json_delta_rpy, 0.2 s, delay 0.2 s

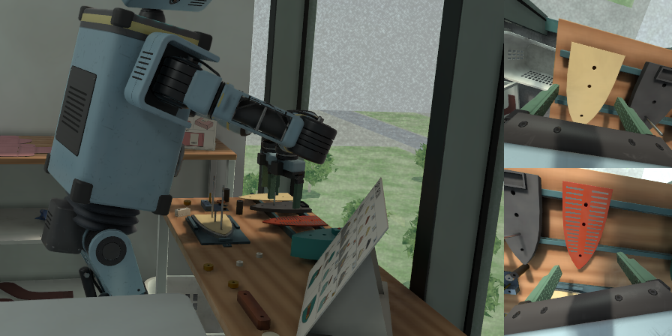R 422 -88 894, -1 0 -100, 16 -99 0, 102. L 532 184 854, 1 -1 -100, -20 -98 1, 103. Base. Camera -567 -1698 1394, 47 86 -21, 88 -47 6

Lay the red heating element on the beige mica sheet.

{"right": {"position": {"x": 8.8, "y": 2.2, "z": -15.1}, "rotation": {"roll": 0.4, "pitch": 0.3, "yaw": -5.6}}}
